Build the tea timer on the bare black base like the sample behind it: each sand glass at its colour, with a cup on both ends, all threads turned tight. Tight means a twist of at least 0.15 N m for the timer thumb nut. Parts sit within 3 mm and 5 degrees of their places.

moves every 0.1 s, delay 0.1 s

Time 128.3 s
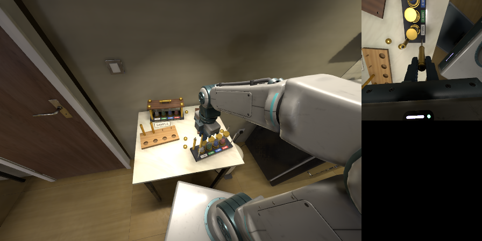C547 R526616331500600501544501410015e548519254 E513548

R500525500
R500532500
R501537499
R501539499
R500537499
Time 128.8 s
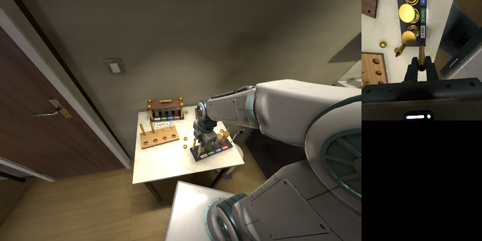C547 R526634331500600501544501410015e543519265 E513548

R500532500
R500524500
R500517500
R500511500
R500507499500500500509
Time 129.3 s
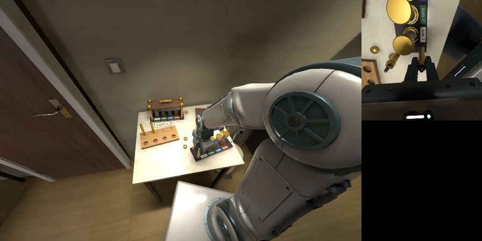C547 R526645331500600501544501410015e540520274 E513548

R500503499
hold
hold
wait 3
R500490500
R500479501
